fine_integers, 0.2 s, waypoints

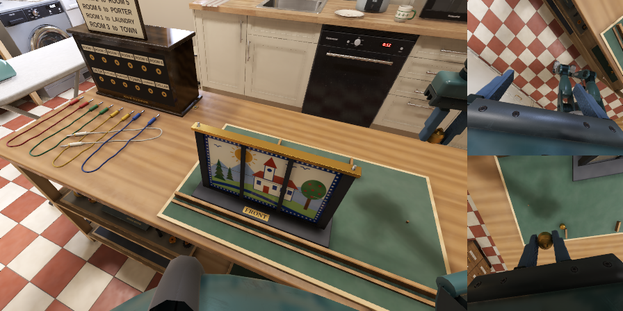R 374 -483 1044, 0 -1 -100, 50 87 0, 26. L 315 372 1135, 0 0 -100, 0 -100 0, 110. Base. Head -11 45. Camera 109 -16 1338, 69 -13 -71, -19 -98 0
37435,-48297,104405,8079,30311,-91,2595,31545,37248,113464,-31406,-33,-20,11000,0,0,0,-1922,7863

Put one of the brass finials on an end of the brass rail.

37027,-43633,106605,3655,31235,-89,47,31542,37255,113458,-31411,-28,-18,11000,4,-2,2,-1904,7862
